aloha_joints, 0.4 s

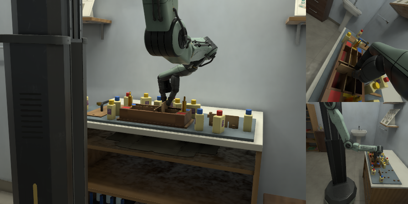R joints -62 16 76 43 -88 -86, 176 494 99, -9 7 -99, -84 53 11, 0, tips 20 45 149, 22 61 150, 8 54 76, -13 52 67. Torso joints 808. Base. Camera 113 -706 327, 1 98 -19, 100 0 3
[-1.078, 0.274, 1.323, 0.758, -1.539, -1.505, 0.00, 0.020, 0.045, 0.149, 0.022, 0.061, 0.150, 0.008, 0.054, 0.076, -0.013, 0.052, 0.067, 0.808, 0.000, 0.000, 0.000]

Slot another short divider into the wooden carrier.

[-1.076, 0.280, 1.246, 0.761, -1.486, -1.557, 0.00, 0.023, 0.059, 0.144, 0.024, 0.051, 0.147, 0.008, 0.054, 0.076, -0.013, 0.052, 0.067, 0.808, 0.000, 0.000, -0.001]
